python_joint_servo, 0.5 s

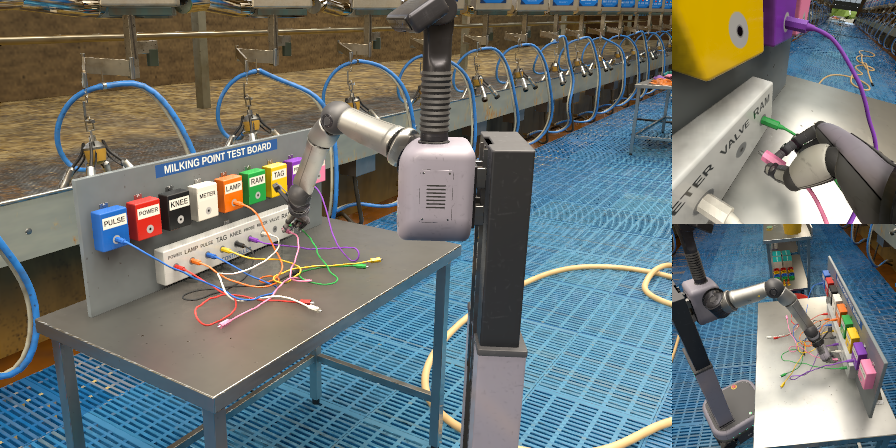R joints 116 31 -18 83 80 23 19, 479 -540 875, 59 -18 -79, -53 -82 -21, 2, tips 16 29 104, 14 50 105, 6 38 52, -9 36 47. Torso joints 821. Base. Camera 120 1473 1530, 10 -95 -30, -100 -10 0
arm.servo_j([2.017, 0.542, -0.318, 1.455, 1.398, 0.398, 0.325])
arm.gripper.move(0.002)
arm.move_thumb(0.016, 0.029, 0.104)
arm.move_index(0.014, 0.050, 0.105)
arm.move_middle(0.006, 0.038, 0.052)
arm.move_ring(-0.009, 0.036, 0.047)
torso.move(0.821)
base.move(0.000, 0.000, 0.000)

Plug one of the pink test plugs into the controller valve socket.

arm.servo_j([1.967, 0.557, -0.280, 1.361, 1.506, 0.403, 0.203])
arm.gripper.move(0.000)
arm.move_thumb(0.014, 0.041, 0.100)
arm.move_index(0.015, 0.039, 0.101)
arm.move_middle(0.006, 0.037, 0.053)
